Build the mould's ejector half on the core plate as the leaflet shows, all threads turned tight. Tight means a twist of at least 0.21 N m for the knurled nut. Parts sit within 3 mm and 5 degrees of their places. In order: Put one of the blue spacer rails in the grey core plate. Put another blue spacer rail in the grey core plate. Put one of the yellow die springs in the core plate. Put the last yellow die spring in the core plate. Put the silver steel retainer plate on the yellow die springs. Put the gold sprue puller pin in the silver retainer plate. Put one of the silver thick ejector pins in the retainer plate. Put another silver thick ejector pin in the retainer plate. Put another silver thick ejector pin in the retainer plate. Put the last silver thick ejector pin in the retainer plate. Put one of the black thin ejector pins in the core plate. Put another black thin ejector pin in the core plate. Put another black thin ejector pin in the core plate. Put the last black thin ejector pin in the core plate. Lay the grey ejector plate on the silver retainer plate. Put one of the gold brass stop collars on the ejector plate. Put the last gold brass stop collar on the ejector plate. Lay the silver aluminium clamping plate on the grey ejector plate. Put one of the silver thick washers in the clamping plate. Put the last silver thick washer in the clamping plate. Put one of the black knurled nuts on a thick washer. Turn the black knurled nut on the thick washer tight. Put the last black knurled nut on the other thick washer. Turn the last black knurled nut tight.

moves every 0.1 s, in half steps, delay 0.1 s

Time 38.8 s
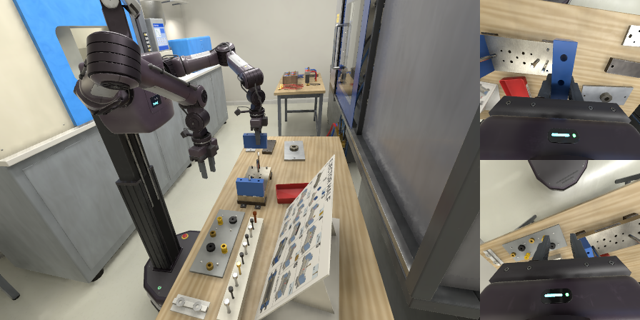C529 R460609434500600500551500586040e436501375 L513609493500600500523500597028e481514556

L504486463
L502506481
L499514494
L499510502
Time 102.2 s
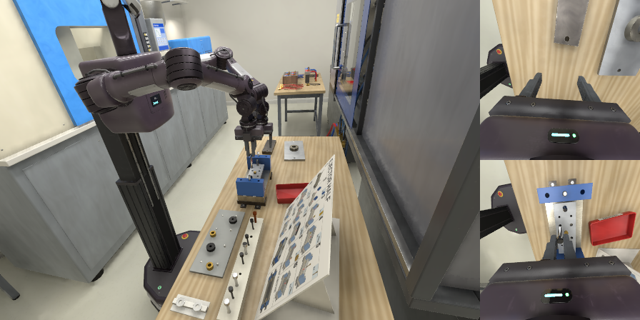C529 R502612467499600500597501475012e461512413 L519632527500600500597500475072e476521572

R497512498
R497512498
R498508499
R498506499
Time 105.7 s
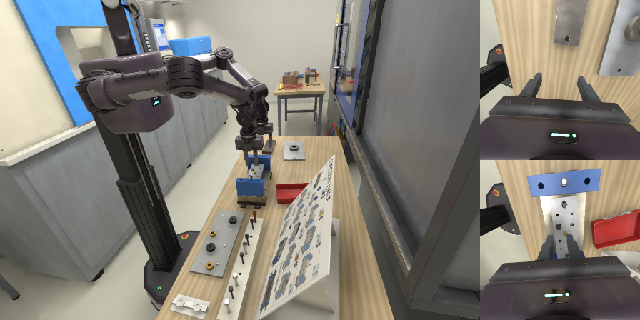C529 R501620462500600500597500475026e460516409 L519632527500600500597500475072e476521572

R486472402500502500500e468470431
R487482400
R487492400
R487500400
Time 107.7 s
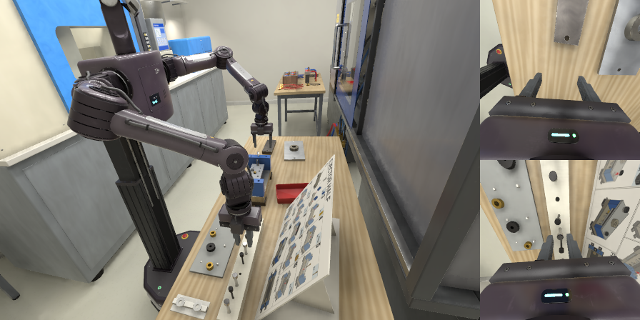C529 R490633368500600500596500473026e426523363 L519632527500600500597500475072e476520572

hold
hold
hold
hold
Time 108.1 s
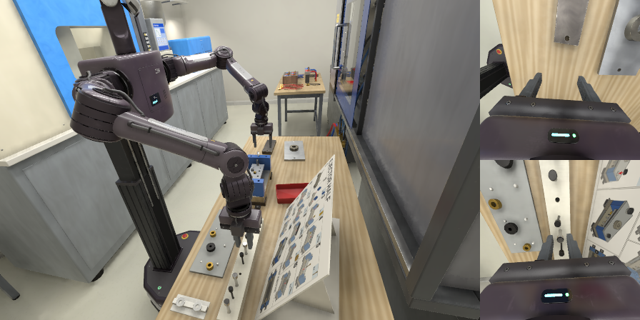C529 R490634368501600500596500473026e427524363 L519632527500600500597500475072e476520572

hold
R500498503
R501498506
hold
hold
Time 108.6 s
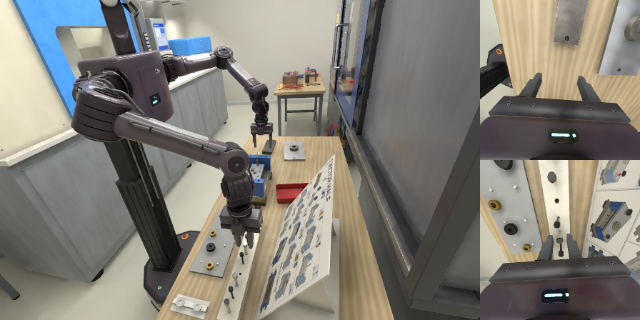C529 R491634369501600500596500473026e427524363 L519632527500600500597500475072e476520572

hold
R497498500500500500474
hold
hold
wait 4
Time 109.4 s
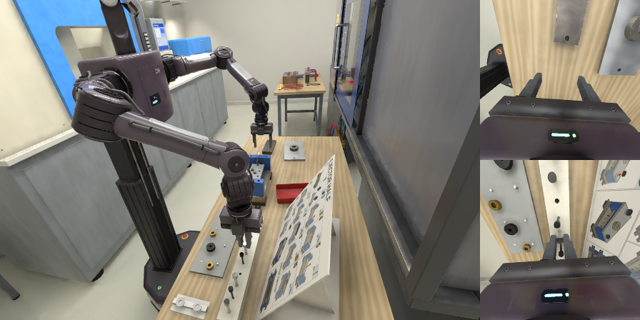C529 R491634369500600500596500473013e427524363 L519632527500600500597500475072e476520572

hold
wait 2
R497482500
R498462503
R498436503
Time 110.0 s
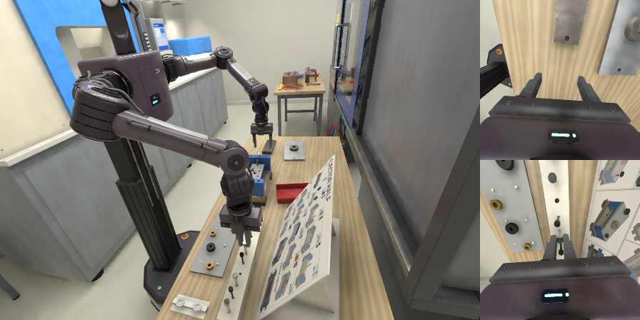C529 R491632369501600500596500473012e427523363 L519632527500600500597500475072e476520572

R499418507
R503416525
R505430548
R511450573e528476520
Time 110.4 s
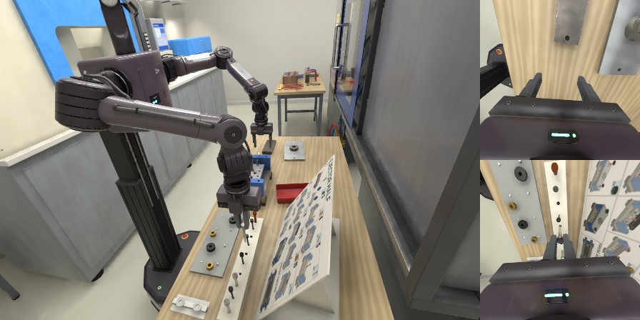C529 R492615372501600500596499473012e423517361 L519632527500600500597500475072e476520572

R516470592
R517478601
R518482603
R516482605
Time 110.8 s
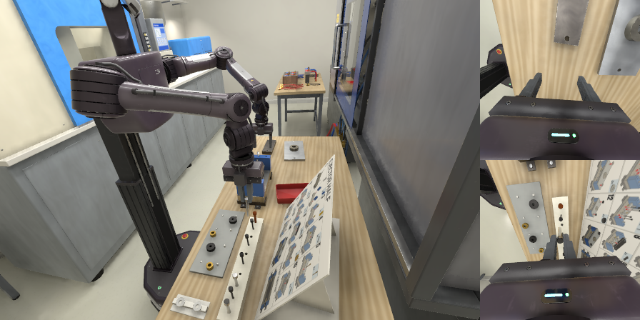C529 R496609393500600500596499473012e429514366 L519632527500600500597500475072e476521572

R515482604500498500500
R516482602e556478555
R518482603e555472562
R519484602e551486561
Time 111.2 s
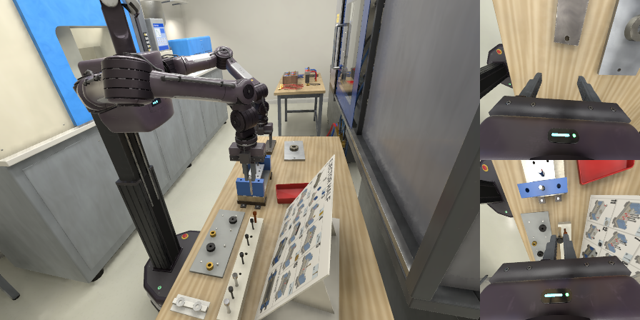C529 R500605416500600499596500474012e440511375 L519632527500600500597500475072e476520572

R516488602503498500500e550498565
R516494602
R519498602
R517502601
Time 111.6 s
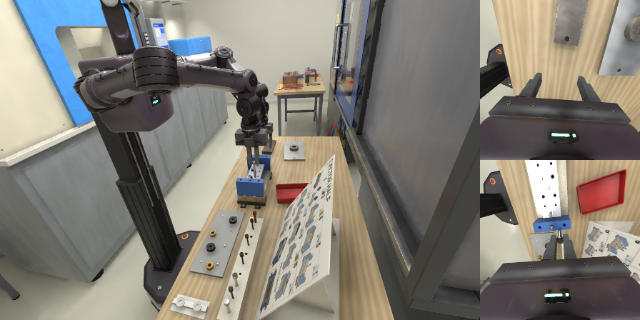C529 R504603439500600500597500474012e451509389 L519632527500600500597500475072e476520572

R516506599
R513510592
R512514578501498498500e524512576
R509522550
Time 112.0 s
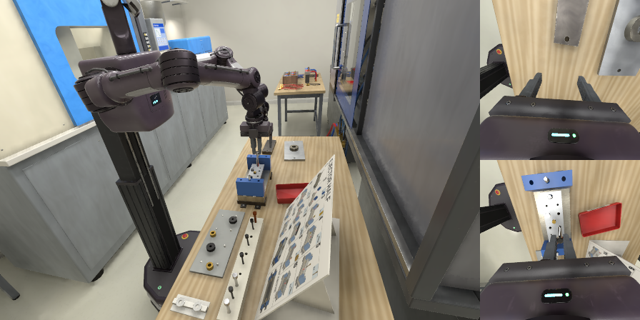C529 R508605461500600501597500475012e459512406 L519633527500600500597500475072e476520572

R503528525
R498524506
R497516498
hold
